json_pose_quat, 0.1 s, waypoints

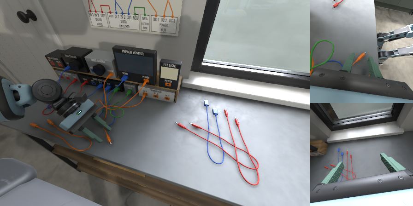R 505 -343 264, 69 11 -71, 15 -99 -1, 110. L 398 268 34, -6 -70 -71, -99 11 -1, 40. Base. Head 17 46. Camera 231 24 430, 67 21 -72, 29 -96 0
{"right": {"position": [0.505, -0.343, 0.264], "rotation": [0.033, -0.922, -0.068, -0.379], "gripper": 0.110}, "left": {"position": [0.398, 0.268, 0.034], "rotation": [0.280, 0.616, -0.689, 0.261], "gripper": 0.040}, "base": [0.000, 0.000, 0.000], "head": [0.299, 0.799]}

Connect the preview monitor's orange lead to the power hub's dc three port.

{"right": {"position": [0.506, -0.343, 0.264]}, "left": {"position": [0.397, 0.268, 0.028], "rotation": [0.279, 0.618, -0.687, 0.261], "gripper": 0.042}, "base": [0.000, 0.000, -0.001], "head": [0.294, 0.799]}
